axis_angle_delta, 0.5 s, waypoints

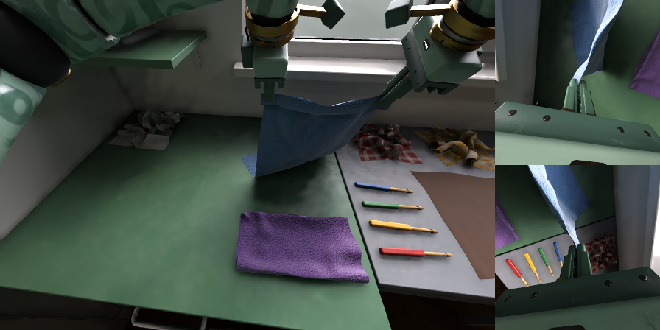R 583 -243 1029, 38 5 -92, 92 -3 38, 3. L 582 -8 1027, 38 -5 -93, -93 -2 -37, 2. Base. Head 5 48. Camera 226 7 1198, 67 6 -74, 9 -100 0

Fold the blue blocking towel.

right position: 1.4 0.4 3.2; rotation: -0.01 -1.00 0.00 4.5; gripper: 0.6
left position: 1.3 0.4 3.3; rotation: -0.02 -1.00 0.06 4.5; gripper: 0.0
